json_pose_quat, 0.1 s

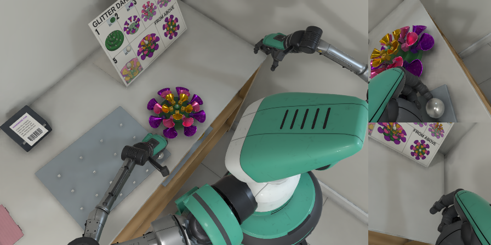R 388 -331 1032, -1 -1 -100, 100 -1 -1, 52, tips 15 1 125, 15 92 126, 6 43 74, -10 40 66, -22 39 59. L 367 145 823, 0 0 -100, -34 94 0, 22, tips 15 -21 125, 15 -72 125, 6 -44 73, -10 -41 65, -21 -39 59. Camera 27 384 1938, 31 -32 -89, -59 -80 8
{"right": {"position": [0.388, -0.331, 1.032], "rotation": [0.001, -0.710, -0.705, 0.006], "gripper": 0.052, "thumb": [0.015, 0.001, 0.125], "index": [0.015, 0.092, 0.126], "middle": [0.006, 0.043, 0.074], "ring": [-0.010, 0.040, 0.066], "little": [-0.022, 0.039, 0.059]}, "left": {"position": [0.367, 0.145, 0.823], "rotation": [0.000, 0.174, -0.985, 0.000], "gripper": 0.022, "thumb": [0.015, -0.021, 0.125], "index": [0.015, -0.072, 0.125], "middle": [0.006, -0.044, 0.073], "ring": [-0.010, -0.041, 0.065], "little": [-0.021, -0.039, 0.059]}}

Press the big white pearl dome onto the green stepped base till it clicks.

{"right": {"thumb": [0.015, 0.001, 0.124], "middle": [0.006, 0.043, 0.075], "little": [-0.021, 0.039, 0.060]}, "left": {"position": [0.365, 0.147, 0.822], "rotation": [-0.004, 0.174, -0.985, 0.002], "gripper": 0.028, "thumb": [0.015, -0.018, 0.124], "index": [0.015, -0.077, 0.126], "middle": [0.006, -0.044, 0.074], "ring": [-0.010, -0.041, 0.066], "little": [-0.021, -0.040, 0.059]}}
